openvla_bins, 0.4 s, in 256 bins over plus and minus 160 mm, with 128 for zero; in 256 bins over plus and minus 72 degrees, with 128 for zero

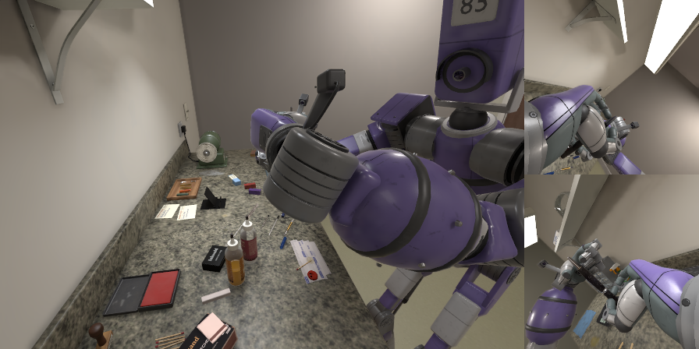R 53 -10 438, 36 59 -72, -93 16 -34, 2, tips 19 34 106, 20 56 107, 7 46 62, -10 44 55. L 58 -99 421, 53 -31 79, 85 24 -47, 10, tips 18 -29 106, 18 -65 108, 7 -44 73, -10 -40 65. Camera 503, -4 -91 -41

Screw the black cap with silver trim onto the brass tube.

128 128 128 128 128 128 0 128 128 128 128 128 128 128 128 128 128 128 128 128 128 128 128 125 127 27 128 128 128 128 128 128 128 128 129 128 128 129
